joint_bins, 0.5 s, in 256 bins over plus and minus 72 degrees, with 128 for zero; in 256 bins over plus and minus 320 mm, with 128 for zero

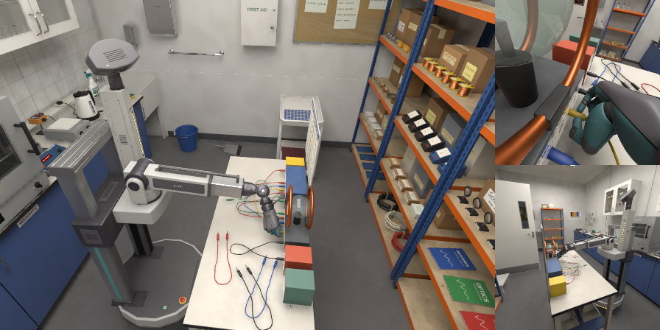R joints 2 84 134 -42 -65 112, 759 -131 30, 45 -2 -89, -5 -100 0, 0, tips 16 37 104, 20 58 103, 7 33 70, -8 29 65, -17 31 57. Torso joints 611. Base. Camera 644 -1098 1152, -5 81 -59, 100 6 1

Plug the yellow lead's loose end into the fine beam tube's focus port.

128 132 117 128 126 126 16 128 124 128 127 132 129 128 129 130 128 128 129 128 128 129 128 128 128 128
